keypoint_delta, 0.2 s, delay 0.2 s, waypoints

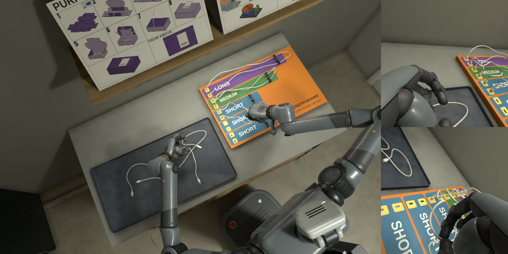R 232 1396 454, 0 100 -1, -86 1 51, 0, tips 18 38 107, 24 50 109, 6 45 63, -14 43 56. L -90 1394 331, 75 64 16, 34 -18 -92, 9, tips 17 -28 107, 26 -65 109, 6 -44 75, -13 -40 67. Base. Camera 1508, -5 96 29, 100 5 0

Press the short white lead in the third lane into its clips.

R510500550500500500500500500t501507497i500494496m500500500r500500500 L500500500498500505501498497t500499500i500500500m500500499r500500500 B500500500
